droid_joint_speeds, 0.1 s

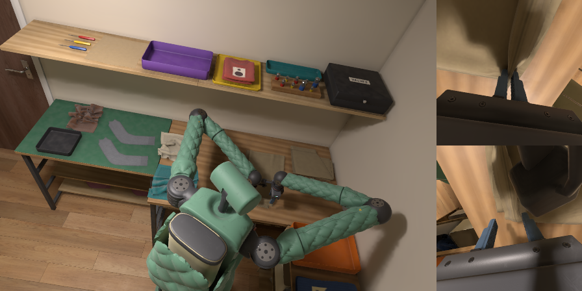R joints 115 39 -125 133 92 -64 -32, 547 -113 77, 1 0 -100, 87 49 1, 50. L joints 93 32 -107 134 80 -77 42, 488 20 22, 1 0 -100, -87 -49 0, 9. Torso joints 571. Base. Camera -556 -218 1547, 61 30 -73, 57 -81 15

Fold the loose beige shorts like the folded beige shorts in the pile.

[-0.05, -0.05, 0.00, 0.00, -0.05, 0.02, 0.06, 0.31, 0.00, 0.00, 0.00, 0.00, 0.00, 0.00, 0.00, 0.95, 0.000, 0.000, 0.000, 0.00]
